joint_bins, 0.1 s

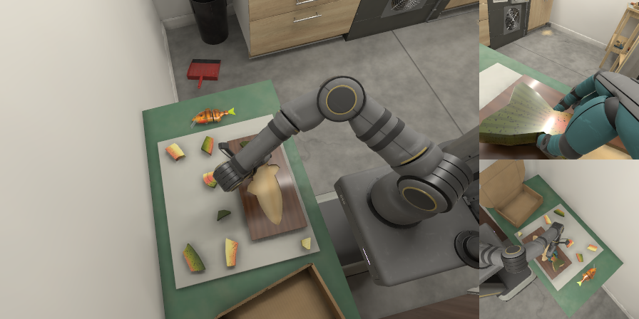R joints 60 67 54 92 103 -101 27, 368 -259 66, 1 -49 -87, -100 -4 2, 17, tips 11 19 104, 13 59 105, 5 38 53. Torso joints 575. Base. Camera 455 74 838, -3 -39 -92, -97 24 -7

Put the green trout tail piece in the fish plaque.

128 128 128 128 128 128 128 5 128 128 128 128 128 128 128 128 128 128 128 128 128
